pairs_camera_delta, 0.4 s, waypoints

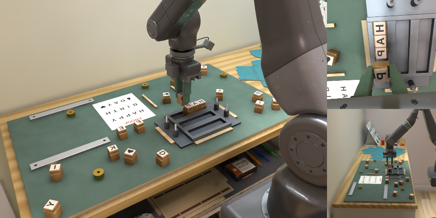R 57 -37 891, 4 85 53, 54 42 -73, 26. Base. Camera 528, -3 -85 -52

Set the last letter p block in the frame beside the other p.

position x=-4 y=+6 z=+1 rotation rx=-0.2 ry=+1.3 rz=+1.4 grip=-26 | base forward=+0 left=+0 turn_left=+0.0
